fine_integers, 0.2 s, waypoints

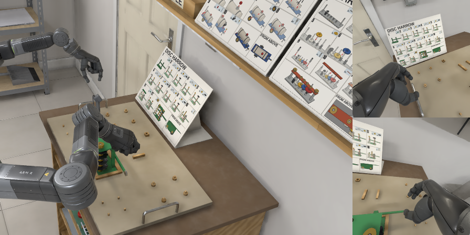R 537 -149 185, 19 26 -95, 89 -46 5, 36, tips 14 21 124, 24 72 126, 6 72 125, -10 41 66, -21 39 59. L 595 350 184, 0 -43 -90, -100 1 0, 22, tips 16 -21 124, 15 -73 126, 6 -43 74, -10 -40 66, -21 -39 59. Base. Camera 64 -1255 1157, 43 70 -56, 88 -46 9
53728,-14857,18510,-25473,-15581,-4471,3620,1443,2104,12413,2362,7233,12559,625,7215,12541,-978,4052,6583,-2107,3933,5930,59546,35023,18409,19705,-19842,4456,2210,1564,-2132,12440,1533,-7334,12590,605,-4348,7388,-960,-4015,6556,-2125,-3884,5939,0,0,0

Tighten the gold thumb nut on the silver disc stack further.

54708,-18518,17942,-26257,-13572,-5172,3736,1395,2091,12412,2382,7290,12554,628,7222,12538,-984,4018,6607,-2153,3929,5904,59488,35022,18420,19707,-19842,4454,2123,1581,-2177,12438,1526,-7292,12589,585,-4390,7399,-964,-4014,6513,-2057,-3898,5853,24,12,-4
